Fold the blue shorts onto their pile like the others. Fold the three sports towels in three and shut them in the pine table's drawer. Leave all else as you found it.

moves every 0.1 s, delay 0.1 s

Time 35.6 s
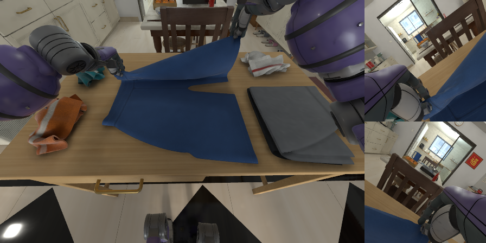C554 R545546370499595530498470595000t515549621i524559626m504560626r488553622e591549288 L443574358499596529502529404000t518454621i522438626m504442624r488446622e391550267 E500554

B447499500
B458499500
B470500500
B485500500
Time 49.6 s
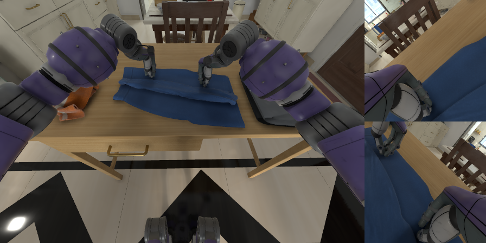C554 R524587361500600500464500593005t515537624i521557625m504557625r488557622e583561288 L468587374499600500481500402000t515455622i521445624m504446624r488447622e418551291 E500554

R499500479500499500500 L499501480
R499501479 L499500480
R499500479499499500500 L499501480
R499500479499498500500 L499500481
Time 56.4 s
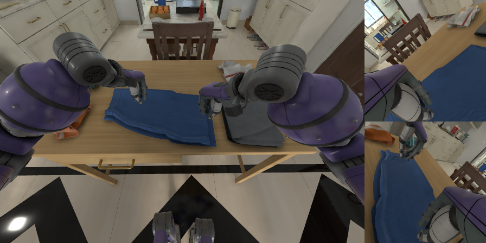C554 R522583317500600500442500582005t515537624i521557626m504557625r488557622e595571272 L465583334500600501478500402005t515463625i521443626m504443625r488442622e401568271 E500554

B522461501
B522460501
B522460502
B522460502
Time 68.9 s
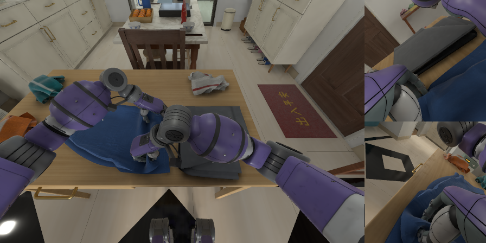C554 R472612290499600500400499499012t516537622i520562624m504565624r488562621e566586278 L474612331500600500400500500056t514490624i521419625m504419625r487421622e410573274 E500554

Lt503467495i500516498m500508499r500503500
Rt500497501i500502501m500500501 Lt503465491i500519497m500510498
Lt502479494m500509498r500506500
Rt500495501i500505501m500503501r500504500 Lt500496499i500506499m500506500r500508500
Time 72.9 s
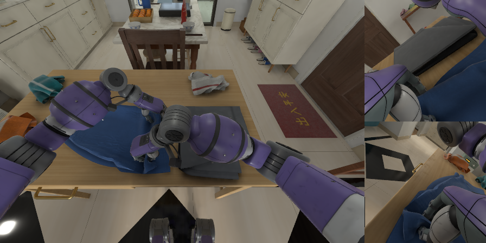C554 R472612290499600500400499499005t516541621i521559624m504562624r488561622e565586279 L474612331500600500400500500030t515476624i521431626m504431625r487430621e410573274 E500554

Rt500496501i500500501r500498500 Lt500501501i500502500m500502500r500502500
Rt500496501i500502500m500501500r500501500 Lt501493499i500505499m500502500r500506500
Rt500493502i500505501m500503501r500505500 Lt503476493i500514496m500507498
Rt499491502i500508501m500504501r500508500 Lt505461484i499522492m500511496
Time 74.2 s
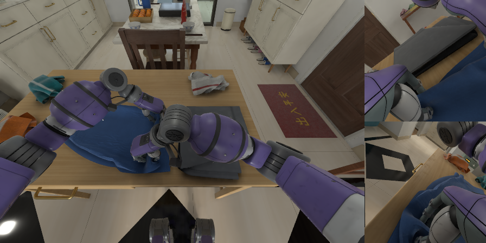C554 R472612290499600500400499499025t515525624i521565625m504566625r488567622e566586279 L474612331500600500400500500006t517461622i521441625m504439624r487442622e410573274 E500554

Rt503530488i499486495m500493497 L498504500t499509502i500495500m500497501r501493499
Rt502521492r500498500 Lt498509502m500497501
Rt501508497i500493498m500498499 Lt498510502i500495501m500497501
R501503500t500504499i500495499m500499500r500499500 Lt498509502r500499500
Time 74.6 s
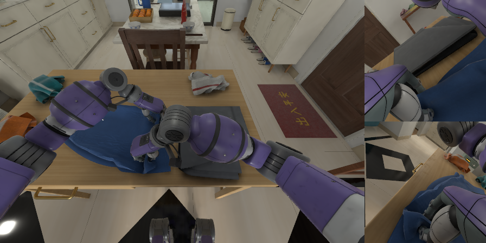C554 R472612290500600500400500499002t516543620i520559623m504561623r488561622e566586278 L474612331500600500400500500012t516465623i521438625m504437625r488436621e410573274 E500554

R501504500t500501500i500497500m500499501r500498500 Lt498509502m500498500
Rt500498501i500498500 Lt498509502m500498500
Rt500497502i500499501m500500501r500498500
Lt499502501i500502500m500502500r500502500
R501505500t500502500i500498500m500499500r500499500 Lt500494498i500504499r500505500
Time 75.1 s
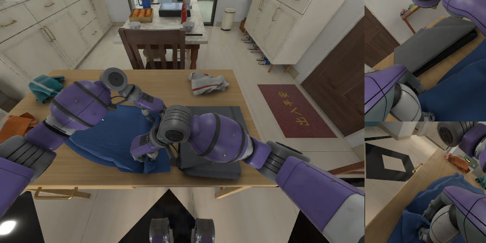C554 R472612290499600500400499499005t516540622i520559624m504561624r488559622e566586278 L474612331500600500400500500020t515470624i521435625m504435625r488435621e410573275 E500554

Rt500502500r500498500 Lt502480494i500511497m500506498
R501504500t499500500i501500500m500499501 Lt504469487i500517494m500509496r500504500
Rt500501500i500499500 Lt504468485i499518493m501509496
Rt501508497i500495499m500497500r500499500 L500503499t504468482i499520491m501510496r500502500
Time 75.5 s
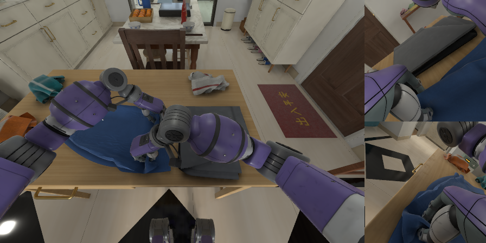C554 R472612290499600500400499499005t516539623i520558624m504560624r488557622e566586278 L474613331500600500400500500005t516460622i521441624m504439624r488440621e410573274 E500554

Rt502517493i500490497m500495498 Lt504468482i499521491r500502500
R502505500t504529484i499483492m501491496r500499500 Lt505468481i499522490m500510496r500503500
Rt505533480i499480490m501489495 L500504499t504467481i496522490m500511496r500503500
R502504500t505533480i499479490 Lm500512495r500504500
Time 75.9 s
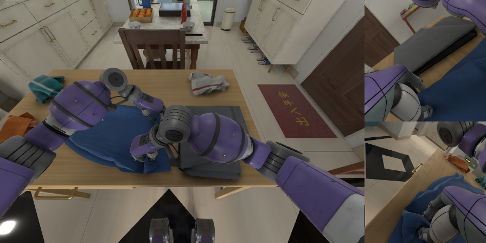C554 R472612290499600500400499499001t516542622i520557624m504559624r488556622e565586278 L474612331500600500400500500002t517459622i526442624m505440624r488441622e410573274 E500554

Rt505533480 L499504500t504466480i495522490
Rr500499500 Lt504466480i493521491m500512495
Rt504534480i498478490m500489495 L499505499
Rm500488495r500498500 L499505500t505466480i496524490m501512495r500502499
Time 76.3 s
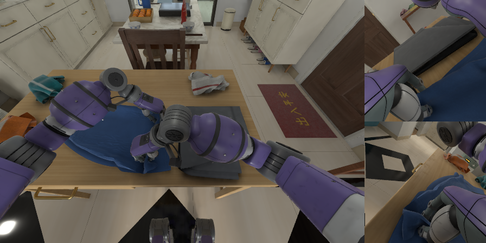C554 R472612290499600500400499499000t517543622i522557624m505558624r488555622e566586278 L474612331500600500400500500002t516458622i523441624m504441624r487444622e410573274 E500554

L499504500t505465479m502513494r500503499
R501505500
Rt506534479i501477489 Lt505464479i496524489m501513495
hold
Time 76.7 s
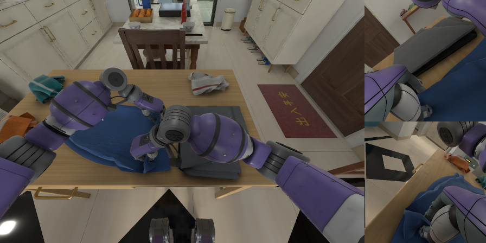C554 R472612290499600500400499499000t515543622i518558624m503558624r488554622e566586279 L474612331500600500400500500002t515459622i523442625m505442624r487445622e410573274 E500554

hold
R501505500m501488495 Lt506463478i497525488m500513494r500503500
hold
Rr500499500 Li497525488
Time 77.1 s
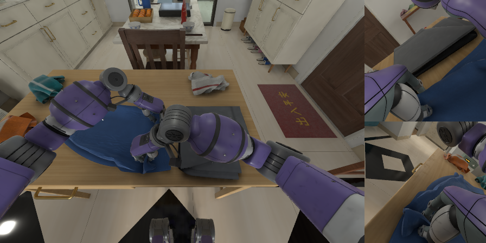C554 R472612291499600500400499499000t517543622i523557624m504558624r488554622e565586279 L474612331500600500400500500002t515459623i521442625m504442625r487445622e410573274 E500554

R501504499
R502499499 L499500501
R502494499 L499494500
R502486500i497477489 L499486500
R501479500 L500479501m501513494
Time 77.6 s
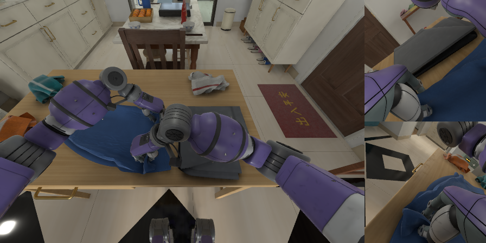C554 R473611290500600500400500499000t517543622i523557625m504558625r487554622e566585279 L474611331500600499400500500001t515459623i522442625m504442625r487447622e410573274 E500554

R501476500t504534479i497476489m501487494 L500476501
R501476500 L501476500
R501477500 L501477500
R501477499499500500500t505535479i498475488r500499499 L501478500t506463478
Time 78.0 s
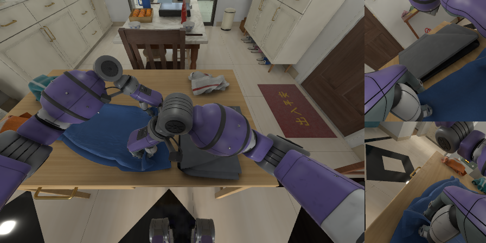C554 R473602290500600500400500499000t516543622i521558625m505558625r487553622e564582282 L474602331500600500400500500001t515459623i522442625m505442625r487447622e409570276 E500554

R501482500i498475488 L500482501i497526488
R501488499r500498500 L500488500500499500500
R500494500m499486493r500498500 L500494500t506462477r500502499
R500498500t504535478i497474488 L500498500i497526487m500514493
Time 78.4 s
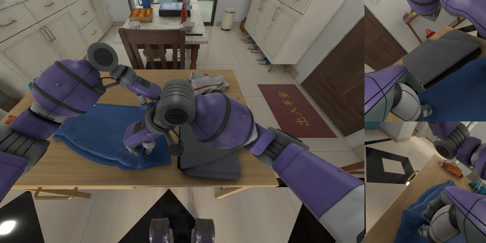C554 R473595290500600499400500499000t517544622i522558625m505558625r487553622e563579285 L474595331499600500400499500001t515459623i522442626m505442625r487447622e409567278 E500554

hold
hold
Rt505536478
Ri498473487r500498500
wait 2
Rm502486494
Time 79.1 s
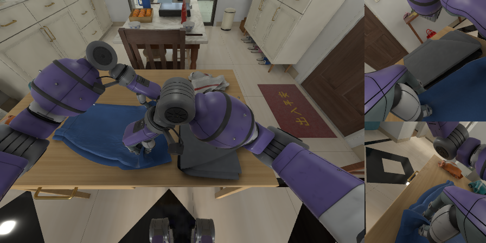C554 R473594290500600499400500499000t516544622i520558626m502557625r487551622e563579285 L474595331500600500400500499001t515459623i521442626m504443625r487448622e409567278 E500554

hold
R501501500
R502503500 L501503500
R503507500t505537477 L503506500
R505510499 L504509499
R506512499 L504510499
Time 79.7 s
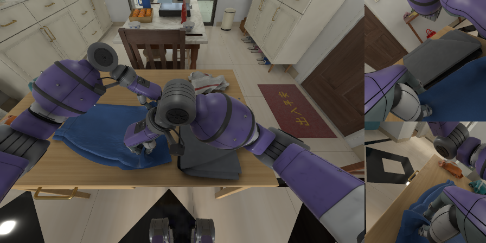C554 R474596290500600499400500499000t516544623i520558626m502556626r487551622e564580285 L475596331500600500400500499001t515459623i521442626m504443625r487448622e409568278 E500554

R506513499501501500500 L504512499501501500500
R506514500 L504512499
R506514500 L504512500
R506514500 L504512500
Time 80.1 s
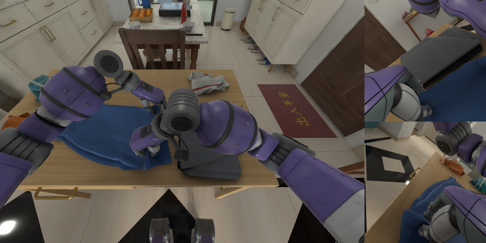C554 R476601290500600500400500500000t516544623i520558626m502556626r487551622e567582282 L477600331500600500400500500001t515459623i521442626m504443625r487448622e410570277 E500554

R506513499 L504512499
R506513499 L504511499
R505510499 L504508500
R504506500t505536478 L503505500500500499500
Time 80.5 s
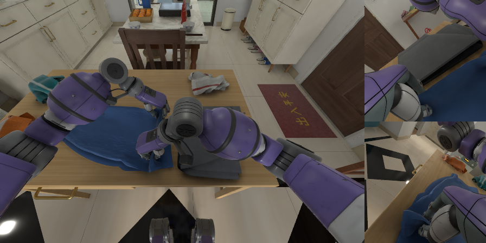C554 R479606290500600500400500500000t516544623i520558626m502556626r487551622e571584278 L478605331500600500400500500001t515459623i521442626m504443625r487448622e411572277 E500554

Rt503525487i500480491m502490495r500501499
Rt500504498i501493497m502498498r500506499
Rt499492501i500500499m502502499r501508499
R501499500t498491501
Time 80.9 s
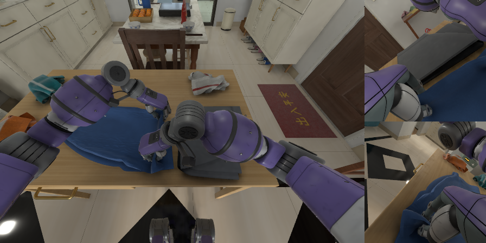C554 R480608290500600500400500500000t517543623i522558626m503557626r487552622e572584278 L479606331500600500400500500001t515459623i521442626m504443625r487448622e412572276 E500554

Rt498488502i499505500m500505500r500507500
R501498500t498491501i499504500r500504500
R501498500t499493500i500506500m500506500r500506500
Rt500498500i500503500m500503500r500503500
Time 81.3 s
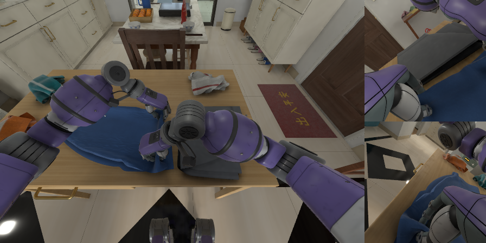C554 R480608290500600500400500500015t515531625i521561625m504561625r487562621e572584278 L479606331500600500400500500001t515459623i521442626m504443625r487448622e412573276 E500554

R501499500t501496500i501505500m500505500r500506500
R501499500t501498500r500503500
R501499500t500495500i500506500m500506500r500506500
R501499500t500498500i500503500m500503500r500502500
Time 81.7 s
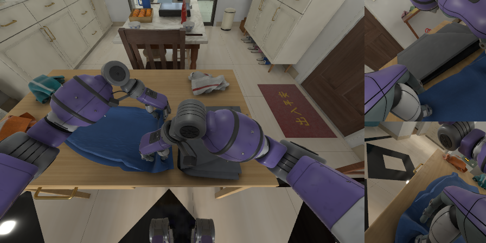C554 R480607290500600500400500500025t515527624i521567625m504567625r488567621e572584278 L479606331500600500400500500001t515459623i521442626m504443625r487448622e412573276 E500554

R501498500t500494500i500506500m500506500r500506500
Rt500497500i500503500m500503500r500503500
R501499500t500493500i500507500m500507500r500507500
R501499500t500497500i500502500m500502500r500502500
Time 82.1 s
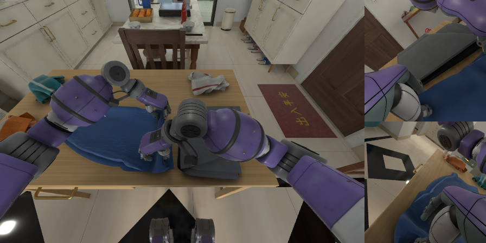C554 R481607290500600500400500500035t515522624i521572625m504572625r488573621e573584278 L479606331500600500400500500001t515459623i521442626m504443625r487448622e412572276 E500554

R501499500t500493500i500507500m500507500r500507500
R501499500t500497500i500502500m500502500r500502500
R501499500t500492500i500507500m500507500r500507500
R501499500t500498500i500502500m500502500r500502500
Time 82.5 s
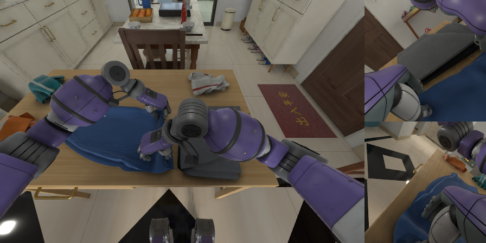C554 R481606290500600500400500500047t515516624i521578625m504578625r487579621e573583278 L479606331500600500400500500001t515459623i521442626m504443625r487448622e412573276 E500554

R501499500t500494500i500506500m500506500r500506500
hold
Rm500503500
hold
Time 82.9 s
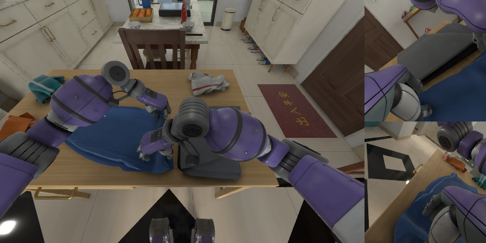C554 R482606290500600500400500500058t515511624i521583625m504584625r487584622e573583278 L479606331500600500400500500001t515459623i521442626m504443625r487448622e412573276 E500554

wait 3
R501502501500500501500
R501505502500500503500
R502508502500500504500
R502509502500500505500
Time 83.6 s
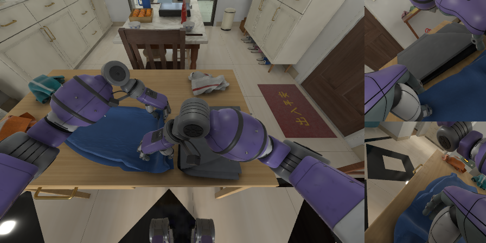C554 R482607290498600500400498500060t515509624i521585625m504584625r487585621e574584277 L479606331500600500400500500001t515459623i521442626m504443625r487448622e412573276 E500554

R501507502500500505500
R501505501500500504500
R500503501
R500501500
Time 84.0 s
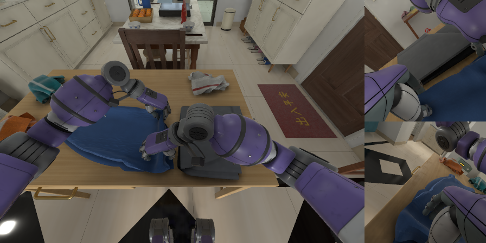C554 R482610291492600500400492500060t515509624i521585625m504584625r487585621e578585273 L479606331500600500400500500001t515459623i521442626m504443625r487448622e412572276 E500554

hold
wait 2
R500502500
R500503500
R500504500
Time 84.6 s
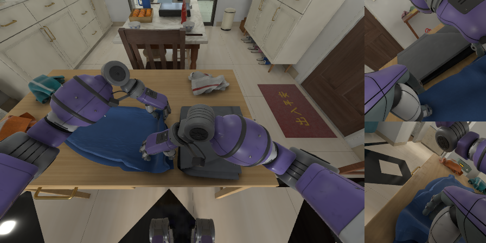C554 R482610291492600500400492500060t515509624i521585625m504584625r487585621e578585273 L479606331500600500400500500001t515459623i521442626m504443625r487448622e412573276 E500554

R500504500
R499504500
R499504500
R500504500t501500500
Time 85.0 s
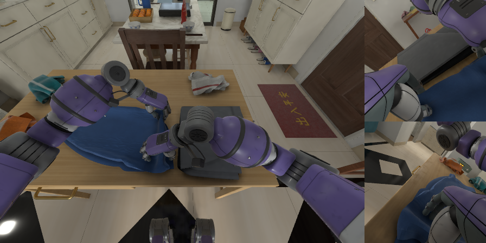C554 R482611291492600500400492500061t514509624i521585625m504584625r487585621e578586273 L479606331500600500400500500001t515459623i521442626m504443625r487448622e412572276 E500554

Rt501501500
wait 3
Rt501503500i500498500m500498500r500498500
R499503500t501511500i500494500m500497500r500494500
Rt502523497i499487499m500494499
R498503500t503539491i499479497m500489498r500495500
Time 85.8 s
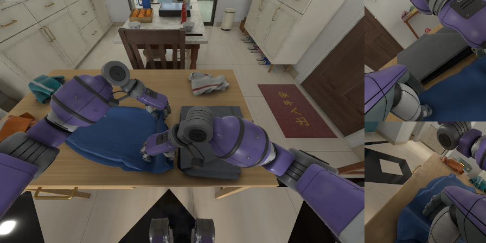C554 R482612291492600500400492500060t515509624i521584625m504584625r487584621e577586273 L479606331500600500400500500001t515459623i521442626m504443625r487448622e412573276 E500554

R498503500t504542486i499476495m500485497r500494500
R497501500t502525491m500486498r500491500
R498501500t501508498i500491498r500491500
Rt499495503i500497500m500498501r500495500
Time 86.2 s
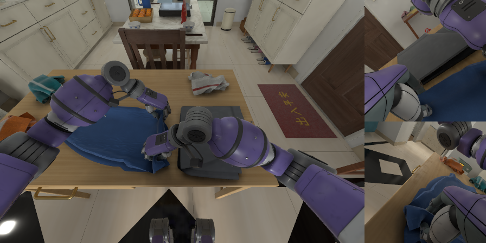C554 R481612291492600500400492500002t517548616i520563623m504568623r487575622e577586273 L479606331500600500400500500001t515459623i521442626m504443625r487448622e412572276 E500554

R499501500t498484507i501503502m500503502r500499500
R498501500t498474507i501509502m500507502r500504500
R498501500500499500500t498479506i501508502m500504502r500501500
R498501500t499483503i500508501m500504502
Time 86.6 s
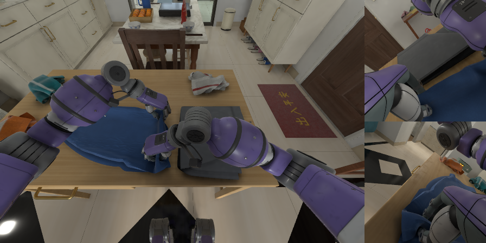C554 R480612291491600500400491500016t516535622i521565624m504568624r487571622e576586273 L479606331500600500400500500001t515459623i521442626m504443625r487448622e412572276 E500554

R499502500t499493502i500501501m500499501r500497500
R499503500t500502500i500498500m501500500r500494500
R499504500t501512498i500492499m500497499
R499504500t502526492i499485496m500494498r500496500
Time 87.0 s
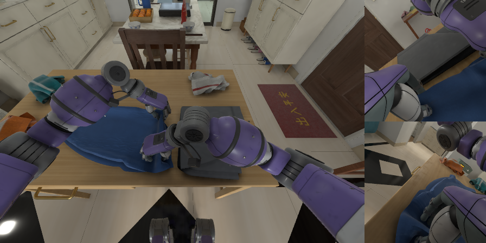C554 R479612291491600500400491499029t515525624i521570626m504570625r487569622e576586273 L479606331500600500400500500001t515459623i521442626m504443625r487448622e412573276 E500554

R498503500t504537484i499479492m500490496r500498500
R498502500t504534483i499479492m500489496r500497500
R498502500t504524487m500491497r500497500
Ri500481493r500497500
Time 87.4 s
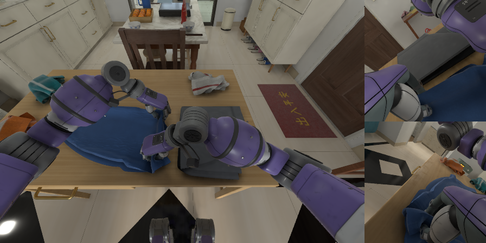C554 R479612291492600500400492499001t516546619i520561623m504563623r487564622e575587273 L479606331500600500400500500001t515459623i521442626m504443625r487448622e412572276 E500554

R498503500t504524486i500480492m500491498r500497500
Rt504525485i499478491m501490497r500497500
R498503499r500497500
R498503499t504526485m501490497
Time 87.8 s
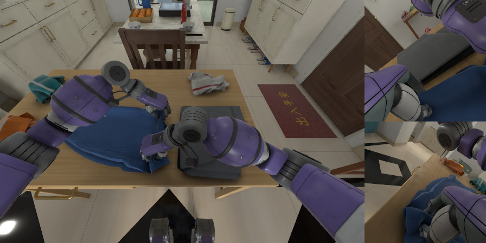C554 R478612291491600500400491499000t516546619i520561624m504562623r487561622e574587273 L479606331500600500400500500001t515459623i521442626m504443625r487448622e412572276 E500554

R498503500i503477491r500498500
Rt506527484
R498503500m500490496r500498500
Rt506528483i503476490
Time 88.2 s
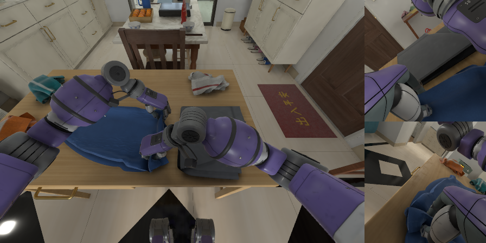C554 R477612291491600500400491499000t515546620i516561624m504560624r487558622e574587274 L479606331500600500400500500001t515459623i521442626m504443625r487448622e412573276 E500554

hold
Rm501490496
Rt502529483r500499500
R501504499
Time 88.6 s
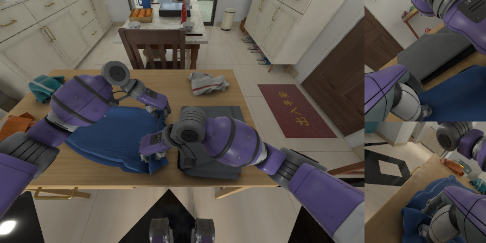C554 R477612291491600500400491499000t520546620i526560625m504560624r487557622e573587274 L479606331500600500400500500001t515459623i521442626m504443625r487448622e412573276 E500554

Rm501488495
Rt501530482
Rr500499500
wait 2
R501500499 L500498500
R501495499500500498500 L500494500
R500488499500500497500 L501490500
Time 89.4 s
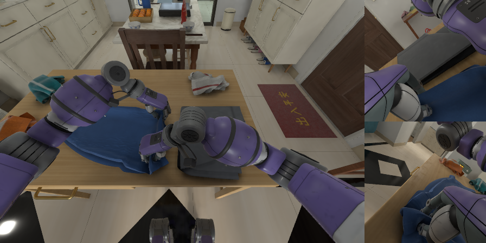C554 R477612291491600500400491500000t520546620i527560625m505561625r487555622e573587274 L479606331500600500400500500001t515459623i521442626m504443625r487448622e412572276 E500554

R499482499500500497500 L501488501
R499480500500500497500 L501487501
R500479500 L501487500
R500479500500500497500 L502487500
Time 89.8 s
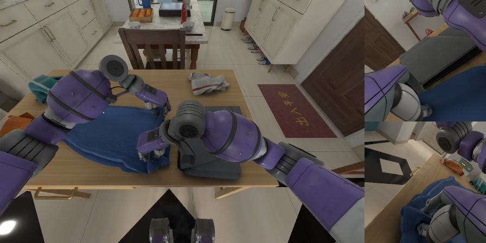C554 R477606291495600500400495500000t520546620i527560625m505561625r487555622e571585277 L479602331500600500400500500001t515459623i521442626m504443625r487448622e412571278 E500554

R500480500500500497500 L502487500
R500480500499500497500 L502487500
R500481501499500498500 L501488500499500501500
R500485500500500498500 L501490500
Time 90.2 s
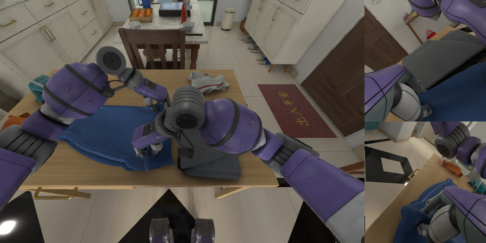C554 R478598291499600500400499500000t520546620i527560625m505561625r487555622e568581282 L480596331500600500400500500001t515459623i521442626m504443625r487448622e412569279 E500554

R500489500i493476489 L501493500
R500494500500500499500
L500499500
Ri499474489m500488495
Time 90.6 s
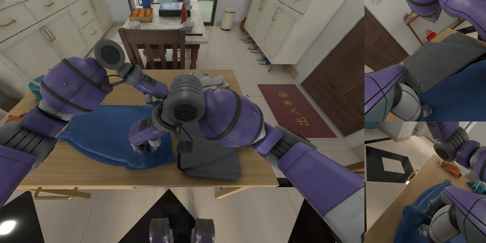C554 R478593291501600500400501500000t517547620i520561625m505560625r487555622e566578285 L480593331500600500400500500001t515459623i521442626m504443625r487448622e412568280 E500554

hold
Ri500473488r500499500
Rt502531481
hold
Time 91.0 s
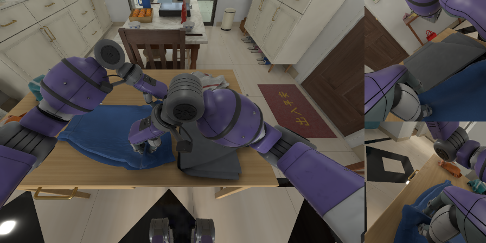C554 R477593291501600500400501500000t519546620i523561626m504560625r487555622e566578285 L480593331500600500400500500001t515459623i521442626m504443625r487448622e412568280 E500554

Rm500488494r500499500
hold
L499498500
R497498501500500502500 L496493500
R493495502500500505500 L491487499
